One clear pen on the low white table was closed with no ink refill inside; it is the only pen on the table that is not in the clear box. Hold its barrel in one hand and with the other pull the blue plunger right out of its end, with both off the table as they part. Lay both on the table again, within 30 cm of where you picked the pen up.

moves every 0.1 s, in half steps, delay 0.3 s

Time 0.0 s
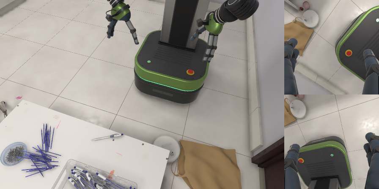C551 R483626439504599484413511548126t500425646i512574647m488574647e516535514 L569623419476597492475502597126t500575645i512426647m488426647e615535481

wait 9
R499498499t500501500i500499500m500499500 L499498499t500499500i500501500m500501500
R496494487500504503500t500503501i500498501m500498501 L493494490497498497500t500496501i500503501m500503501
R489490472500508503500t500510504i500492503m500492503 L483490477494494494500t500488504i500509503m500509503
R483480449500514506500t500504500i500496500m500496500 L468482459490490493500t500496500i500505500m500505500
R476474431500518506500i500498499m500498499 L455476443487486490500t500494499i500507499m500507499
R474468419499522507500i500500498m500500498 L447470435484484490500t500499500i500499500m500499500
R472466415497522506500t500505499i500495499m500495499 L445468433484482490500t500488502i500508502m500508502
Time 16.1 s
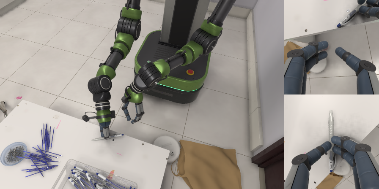C551 R468688345499595470467528590000t500491645i512508646m488508647e490626458 L493683360494583445418527550014t500516646i512485646m488485646e577627438

L484510490
hold
R503502503
L501500501
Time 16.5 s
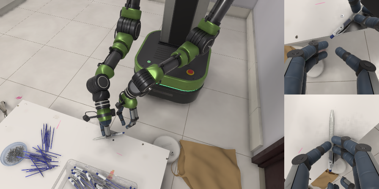C551 R468688346501596471463528589000t500491645i512508646m488507647e490626458 L490687357494584445418527550014t500516646i512485646m488485646e573624434

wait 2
L501500496500502500500
L500502492500506500500
L500506483500512500500
L499512479500516500500
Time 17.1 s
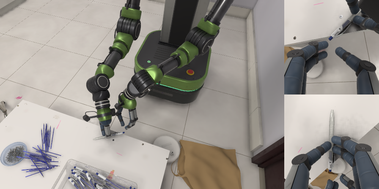C551 R468688346501596471462528589000t500491645i512508646m488507647e490626458 L489687357494583445418527550014t500516646i512485646m488485646e572624434

L500516477501516501500
L499516479500512500500t500499500i500501500m500501500
L500514483
L499512490
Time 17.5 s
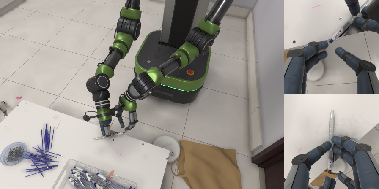C551 R468688346501596471462528589000t500491645i512508646m488507647e490626458 L489688354490584446422527556014t500516646i512485646m488485646e571622431

hold
hold
hold
Lt500498500i500501500m500501500
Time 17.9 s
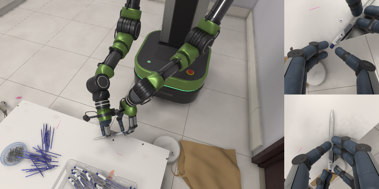C551 R468688346501596471462528589000t500491645i512508646m488507647e490626458 L489691352488584446424527559013t500515646i512486646m488486646e570620429

Lt500495500i500504500m500504500
Lt500495500
Lt500495500i500504500m500504500
Lt500495500i500504500m500504500
Lt500495500i500504500m500504500
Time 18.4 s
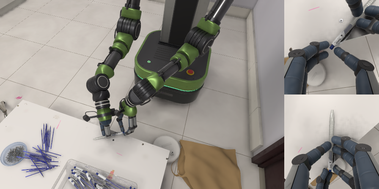C551 R468688346501596471462528589000t500491645i512508646m488507647e490626458 L489691352488584446424527559005t500511646i512489646m488489646e570620429

Lt500499500i500499500m500504500
Lt500498499i500501499m500502500
Lt500491496i500507497m500504498
Lt500485493i500512496m500508496
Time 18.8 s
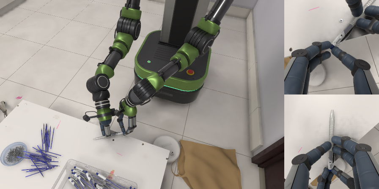C551 R468688346501596471462528589000t500491645i512508646m488507647e490626458 L489691352488584446424527559000t500508646i512490647m488493646e570620429

L501498499t500489495i500509497m500505497
Li500510496m500504498
Li500511495
Lt500490495m500504498
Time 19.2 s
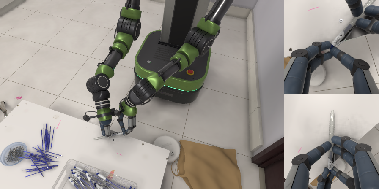C551 R469688346501596471463528589000t500491645i512508646m488507647e490626458 L489691352488584446424527559000t500505645i512490647m488497645e570620429

Li500511495
Lt500489495m500505498
R500498500 Li500512495
hold
hold
Rt500503499i500497499
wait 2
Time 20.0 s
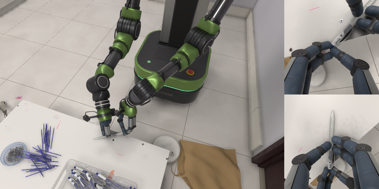C551 R469688346501596471462527589000t500491645i512508646m488507646e490626458 L489691351488584446424527559000t500505645i512491646m488497644e570620429

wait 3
Rt500502500i500498500m500499500 Lt500489494
Rt500501500i500499500m500499500 Li500513495
Rt500499500i500501500m500501500 Lt500488494m500505498
Rt500497500i500503500m500503500 Li500514494
Rt500496500i500505500m500505500 Lm500506497
Rt500494500i500507500m500508500 Lt500488494
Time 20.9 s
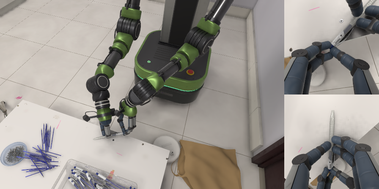C551 R469688346501596471462527589001t500490646i512508646m488507647e490626458 L489691351488584446424527559000t500505645i512491647m488497644e570620429

Rt500491499i500507500m500509500 Lt500487494
Rt500494499m500509500 Li500515493m500506497
Rt500497500m500508501
Rm500507501 Li500516493m500507497
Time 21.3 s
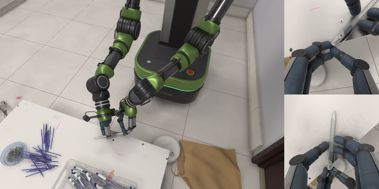C551 R469688346501596471462527589015t500482645i512516646m488514646e489626458 L489691351488584446424527559000t500504645i512491647m488498644e570620429

R501498501i500501500 Lt500487493
Rm500506501
R501496504499500499500m500506502 L500496500t500486493i500517492m500508496
R500492503496500496500m500505502 L500488500i500518492
R499486499492502491500 L500478497500498500500
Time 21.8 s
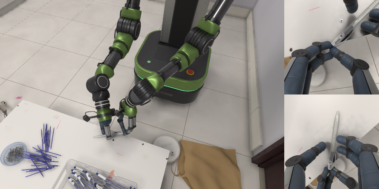C551 R469688346501596471462527589020t500481646i512518646m488518646e490626458 L489691351488584446424527559000t500504644i512490647m488498644e570620429

R496480493486502486500 L497466492500496500500t500485492i500518491
R493476484480504480500m500499500 L494460483500494500500
R490478476479504479500m500497499 L492460475
R489480466479504479500m500496499 L489468469500494500500
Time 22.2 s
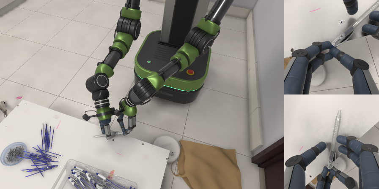C551 R468686345505594467464533588022t500481646i512518646m488522647e489626459 L489689351489584446423527558000t500504644i512491647m488498644e570621429

R486482460480504480500 L489474466
R487486462482504482500 L489482466500496500500
R489490469486502486500 L493488473
R492492477492502491500 L496492482
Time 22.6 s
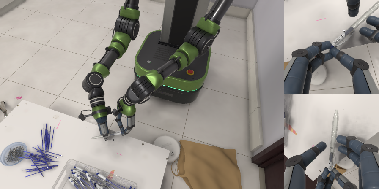C551 R467683341515589457471545584021t500481646i512518646m488519647e486625457 L487683347490584446422527556000t500504644i512491647m488498644e567617425

R496494487 L497494492
hold
R501498499499500499500
Lt500486493i500519491
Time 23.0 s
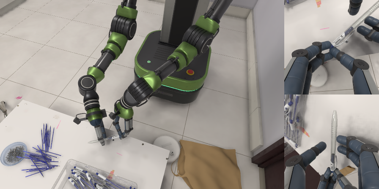C551 R465682335521584450476554581020t500481646i512518646m488518646e483622453 L486681342491584446421527555000t500504644i512491647m488498644e565614422

hold
hold
Rt500505500i500496500m500495500
hold
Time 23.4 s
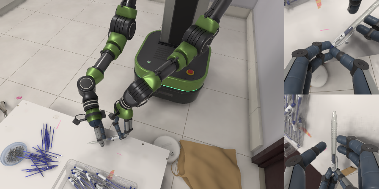C551 R465682335522584450476554580020t500481646i512518646m488518646e483622453 L485681342491584446421527555000t500504644i512491647m488498644e565614422

Rt500505500i500496500m500495500
Rt500505500i500495500m500495500
Rt500505500m500495500
Rt500505500i500495500m500495500
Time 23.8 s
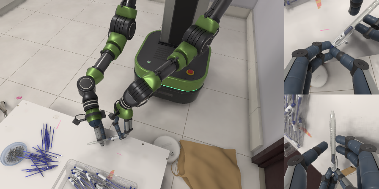C551 R465682335522584450476554580012t500485646i512515646m488514647e483622453 L485681342491584446421527555000t500504644i512491647m488498644e565614422

Rt500502499i500499499m500499499
Rt500507497i500495498m500495498
Rt500512494i500491496m500491496 Li500520490m500508496
Rt500513493i500489495m500489495
Rt500513494i500489496m500488495
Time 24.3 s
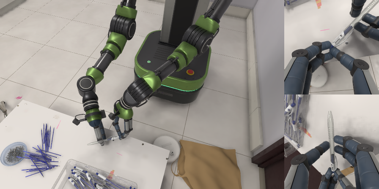C551 R465682335522584450476554580006t500489646i512512647m488512647e483622453 L485681342491584446421527555000t500504644i512491647m488498644e565614422

Rm500492497
Rt500504499i500497500m500496499
Rt500493504i500504503m500505503
Rt500497504i500500502m500505502
